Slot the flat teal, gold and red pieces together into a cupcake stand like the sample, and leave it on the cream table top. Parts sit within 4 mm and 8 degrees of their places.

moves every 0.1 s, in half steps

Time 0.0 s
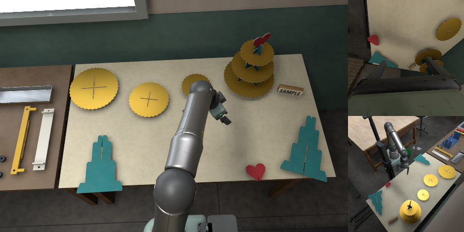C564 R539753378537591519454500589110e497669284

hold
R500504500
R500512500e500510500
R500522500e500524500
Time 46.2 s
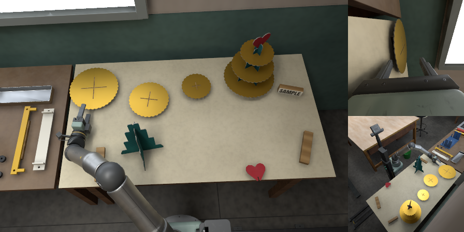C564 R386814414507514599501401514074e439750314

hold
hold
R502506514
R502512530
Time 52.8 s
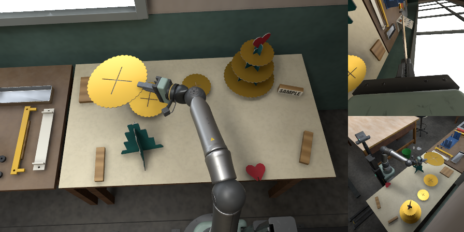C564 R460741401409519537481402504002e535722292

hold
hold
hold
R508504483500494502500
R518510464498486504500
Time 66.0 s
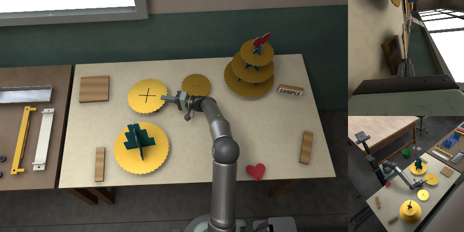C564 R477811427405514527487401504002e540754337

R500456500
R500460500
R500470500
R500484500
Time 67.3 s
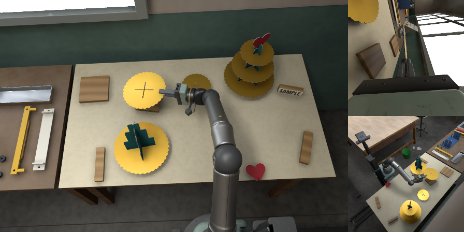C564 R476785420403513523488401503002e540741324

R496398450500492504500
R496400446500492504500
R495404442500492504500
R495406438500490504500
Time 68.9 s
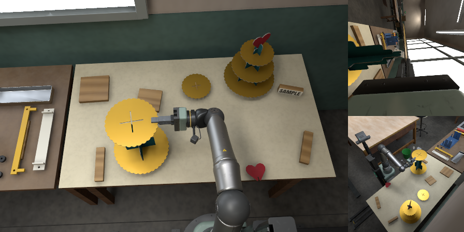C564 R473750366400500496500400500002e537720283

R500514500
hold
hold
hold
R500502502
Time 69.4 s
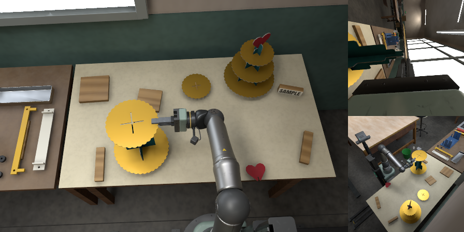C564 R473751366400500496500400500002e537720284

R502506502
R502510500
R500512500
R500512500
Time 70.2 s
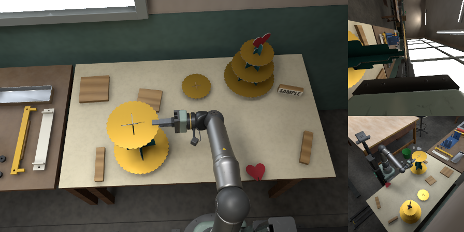C564 R473755366400500496500400500002e537720285

R500516500
R500530500
R500530500
R500524498
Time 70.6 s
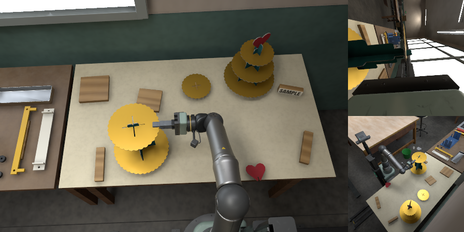C564 R473760366400500496500400500002e537721287

R500520500
R500514502
R500508500e509502505
hold
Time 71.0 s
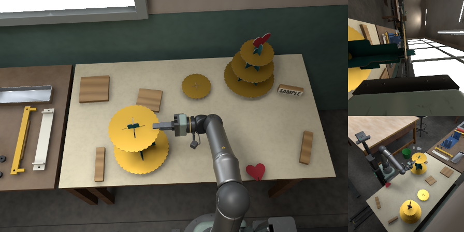C564 R473763366400500496500400500002e538721288

hold
hold
R500514500
R500530500
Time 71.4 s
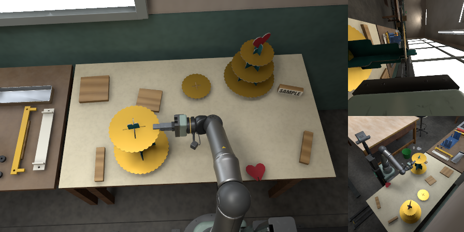C564 R473765366400500496500400500002e538722289

R500532500
R500524498
R500520500
R500514500
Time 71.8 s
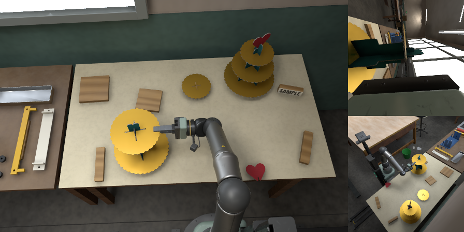C564 R473770366400500496500400500002e539722292

R500508500
hold
hold
hold
R500518500
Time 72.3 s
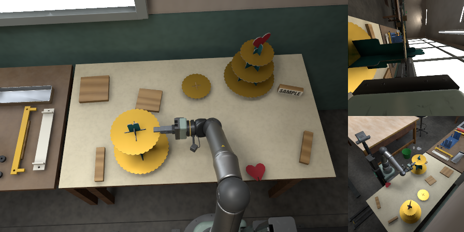C564 R473771366400500496500400500002e539723292

R500538500
R500550502
R500552500
R500552500
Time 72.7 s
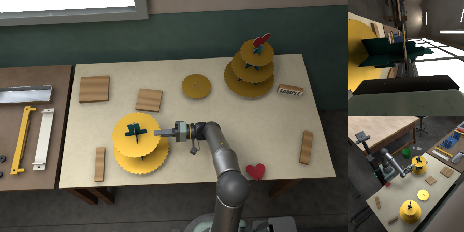C564 R473781366400500496500400500002e539725298

R500550500
R500544500
R500534500
R500526500
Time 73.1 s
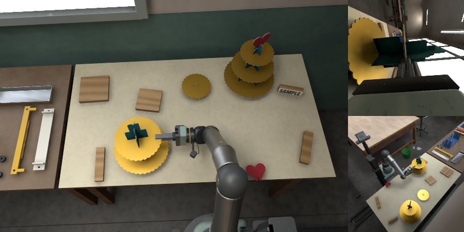C564 R473791366400500496500400500002e540727304

R500518500
R500508500
R500502500
hold
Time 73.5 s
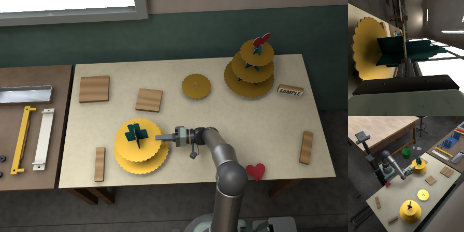C564 R473793366400500496500400500002e540728306

hold
R500500500500500500520
hold
hold
hold
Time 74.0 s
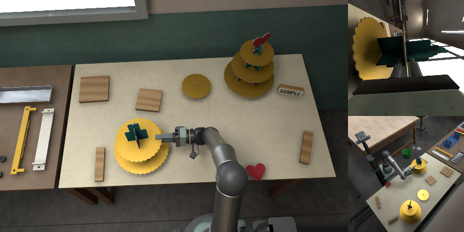C564 R473793366400500496500400500022e540728306

R504500500
R524498501
R545498503
R551498502
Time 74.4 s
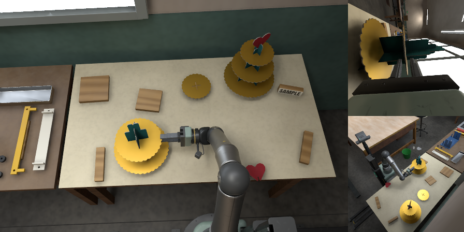C564 R480793366400500496500400500022e541728306

R544498501
R524498499
R506500501
hold
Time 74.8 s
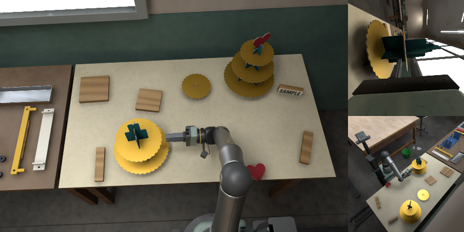C564 R484793366400500496500400500022e543728305

hold
R508504513500510498505
R515508528498520498513
R521514542498530498500e511498493
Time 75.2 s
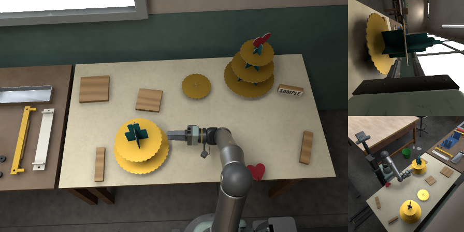C564 R486794370400501503499400501035e543728305

R524518554498538498511
R531520561498544496500
R536524566496548496511
R538524568498550496500
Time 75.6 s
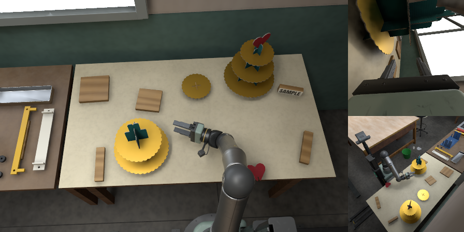C564 R494799385408503540498400504057e544728304

R540524568498552496511
R540524568496552496500
R542524568496552496506
R542524566495552495500
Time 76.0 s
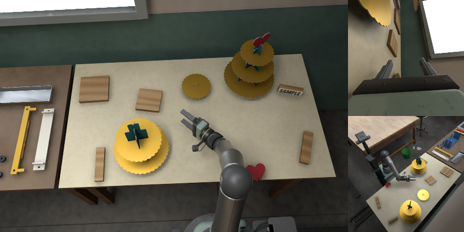C564 R503804400431507572497400508074e543727304

R544524565497552494500
R544524563498550496500
R545524561496550496500
R543520557496548496500
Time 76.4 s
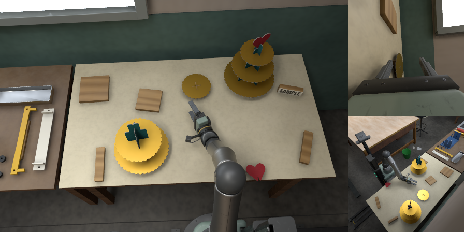C564 R513809414462511592498401512074e538729307

R538518552498544496500e481512524
R533518544498538496500
R529514537498532498500
R519512528500526498500
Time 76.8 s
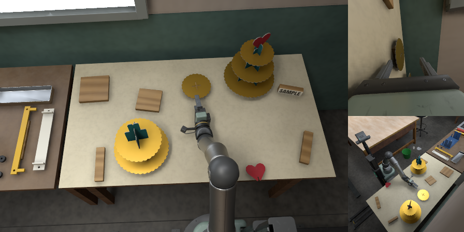C564 R520813423489514598500401514074e534732312

R517508522500520498500
R510504513500512498500
R502500504500504500500
hold
hold
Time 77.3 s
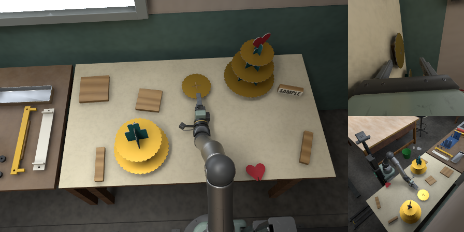C564 R522814425496514599500401514074e531733314

R500506514
R500514530
R499512540
R498504538
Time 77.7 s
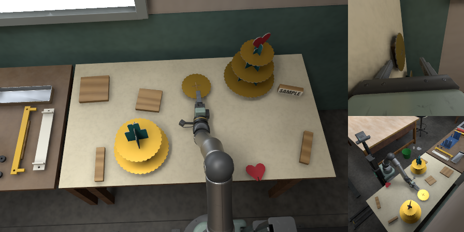C564 R521816431496514599500401514074e531736318

R498502536
R498500534
R498500520
hold
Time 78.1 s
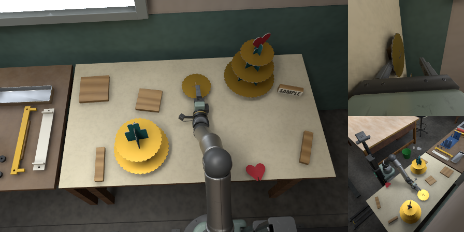C564 R521816438496514599500401514074e530739322

hold
R500500500500500500460
R500500500500500500460
R500500500500500500460e508500499
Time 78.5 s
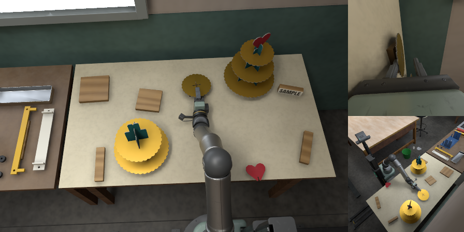C564 R521816438496514599500401514034e530739322

R500500500500500500466
hold
hold
R500496500
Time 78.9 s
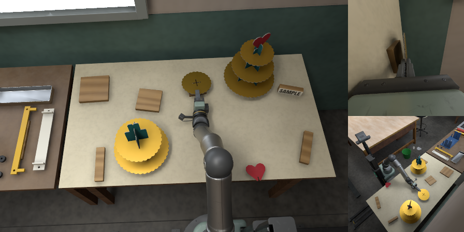C564 R521816438496514599500401514002e531739322

R500484500
R500470500
R502460500
R502456500
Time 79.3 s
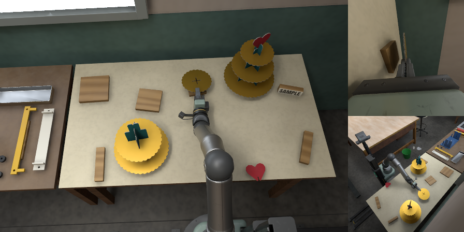C564 R521810438496514599500401514002e531736318

R500460500
R500470500
R500484500
hold
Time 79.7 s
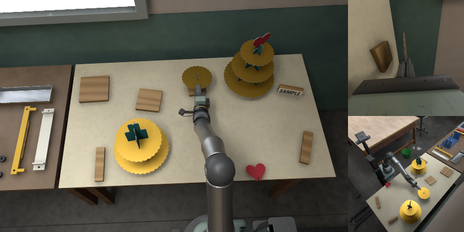C564 R521804438496514599500401514002e531733314

R498500500
hold
R498496498500498500500
R491482489500492500500
R481462478500486500500
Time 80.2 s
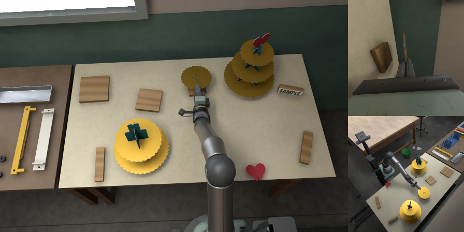C564 R521803438494514599500401514002e532732313

R474444469502480502500
R465432462502472502500
R458420451502466504500
R451414443502462504500
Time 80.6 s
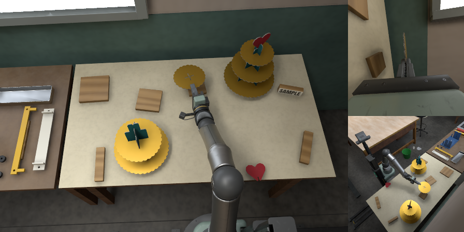C564 R513787428473512596498401512002e536726300

R446414438502458502500
R446416436502456504500
R444418432502454504500
R441422428502452504500
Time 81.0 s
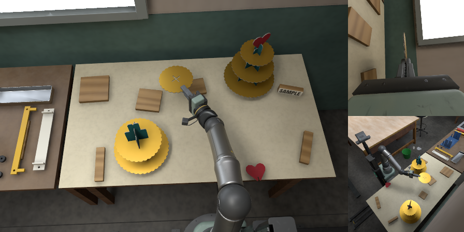C564 R501768414444510582497401510002e539721285

R439424425504450504500
R438430421505448505500
R440438418503448506500
R442444418502448504500
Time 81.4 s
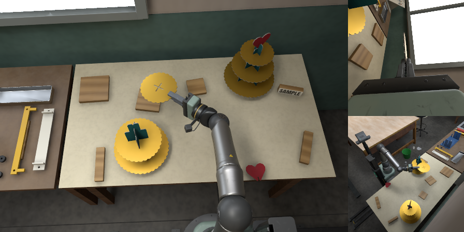C564 R488753396417506556497400506002e538719278

R442454418502448504500
R444460418505448505500
R446468420505450505500
R451478423502452504500
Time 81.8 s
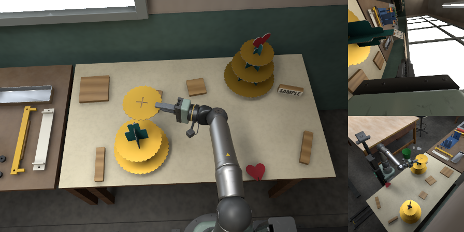C564 R477745380403503525498400503002e537719278

R458492432502458504500
R465506446502466504500
R478524468502478504500e509504521
R493536489
